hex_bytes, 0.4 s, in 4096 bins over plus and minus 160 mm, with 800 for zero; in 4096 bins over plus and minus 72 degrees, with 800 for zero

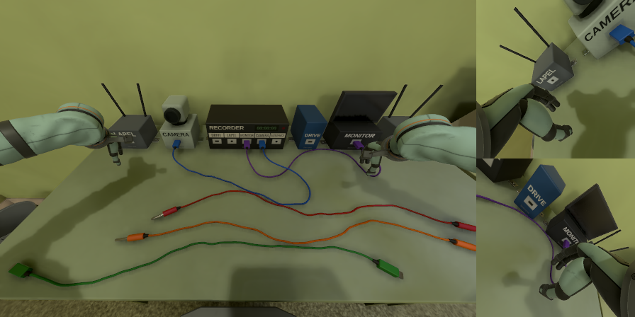R 403 364 338, 14 99 -4, 29 0 96, 39, tips 12 14 104, 18 65 106, 3 66 105. L -396 366 379, -13 99 -6, 43 0 -90, 39, tips 13 -14 104, 17 -65 106, 4 -65 105. Base. Head 0 32. Camera 446, 0 70 71, 100 0 0

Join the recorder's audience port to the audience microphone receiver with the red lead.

8018018008008008008258008008008008008008008008008008008018008008008428008008008008008008008008004F138C800800800
